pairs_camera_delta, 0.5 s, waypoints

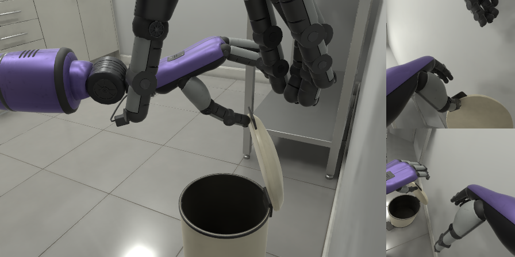R 28 -46 393, 5 87 49, 96 -18 23, 168, tips 26 -18 216, 37 182 218, 7 183 219, -22 184 213, -49 181 180. L 144 -65 706, 82 47 31, -56 74 37, 87, tips 26 -26 217, 37 -139 219, 7 -139 220, -22 -140 213, -48 -144 191. Camera 932, -5 -87 -48

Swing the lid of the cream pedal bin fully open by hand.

R: position x=+0 y=+0 z=+0 | L: position x=+71 y=-14 z=-6 rotation rx=+0.0 ry=+0.2 rz=-0.6 grip=+1 thumb thumb_x=+1 thumb_y=+0 thumb_z=+0 index index_x=+0 index_y=-1 index_z=+0 middle middle_x=+0 middle_y=+1 middle_z=+0 ring ring_x=+0 ring_y=-1 ring_z=+0 little little_x=+0 little_y=-1 little_z=+0
